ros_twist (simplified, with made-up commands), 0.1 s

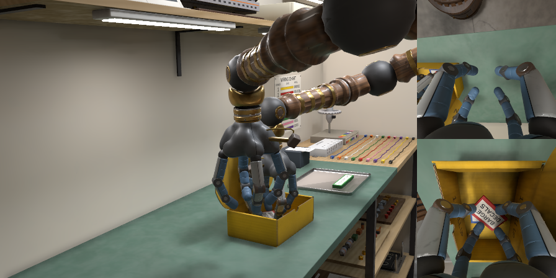R 701 75 53, -1 0 -100, 65 -76 0, 66, tips 0 -44 177, 40 0 177, 0 41 176, -20 -1 176. L 639 331 167, 0 -5 -100, -64 77 -4, 60, tips 0 40 179, 40 0 179, 0 -40 179, -40 0 179. Base. Camera 203 1202 472, 52 -84 -17, -85 -53 -3

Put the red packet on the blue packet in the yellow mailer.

right_twist: {linear: {x: -0.003, y: -0.009, z: -0.027}, angular: {x: 0.00, y: 0.00, z: 0.00}}
right_gripper: {position: 0.051}
right_thumb: {thumb_x: 0.000, thumb_y: 0.000, thumb_z: 0.000}
right_index: {index_x: 0.000, index_y: 0.000, index_z: 0.000}
right_middle: {middle_x: 0.000, middle_y: 0.000, middle_z: 0.000}
right_ring: {ring_x: 0.000, ring_y: 0.000, ring_z: 0.000}
left_twist: {linear: {x: 0.000, y: 0.000, z: 0.000}, angular: {x: 0.00, y: 0.00, z: 0.00}}
left_gripper: {position: 0.060}
left_thumb: {thumb_x: 0.000, thumb_y: 0.000, thumb_z: 0.000}
left_index: {index_x: 0.000, index_y: 0.000, index_z: 0.000}
left_middle: {middle_x: 0.000, middle_y: 0.000, middle_z: 0.000}
left_ring: {ring_x: 0.000, ring_y: 0.000, ring_z: 0.000}
cmd_vel: {linear: {x: 0.000, y: 0.000}, angular: {z: 0.00}}
